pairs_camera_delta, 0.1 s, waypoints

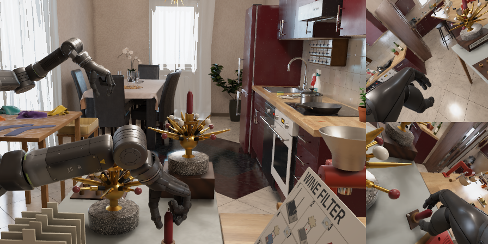R -35 228 881, -2 98 20, 81 -10 58, 30, tips 15 25 124, 24 69 126, 6 70 125, -10 40 66, -22 39 59. L -334 -119 1586, 7 98 20, -99 8 -7, 25, tips 15 -27 124, 23 -67 126, 6 -67 126, -10 -40 66, -21 -39 59. Base. Camera 1391, 2 -98 -20

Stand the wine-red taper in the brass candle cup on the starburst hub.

R: position x=+0 y=+0 z=-1 rotation rx=+0.0 ry=+0.0 rz=+0.0 grip=-6 thumb thumb_x=+0 thumb_y=+3 thumb_z=+0 index index_x=+0 index_y=-5 index_z=+0 middle middle_x=+0 middle_y=-4 middle_z=+0 ring ring_x=-1 ring_y=+0 ring_z=+0 little little_x=+0 little_y=+0 little_z=+0 | L: position x=+1 y=+1 z=+0 rotation rx=+0.2 ry=+0.1 rz=-0.5 grip=+1 thumb thumb_x=+0 thumb_y=+1 thumb_z=+0 index index_x=+0 index_y=+0 index_z=+0 middle middle_x=+0 middle_y=+0 middle_z=+0 ring ring_x=+0 ring_y=+0 ring_z=+0 little little_x=+0 little_y=+0 little_z=+0 | base forward=+0 left=+1 turn_left=+0.0
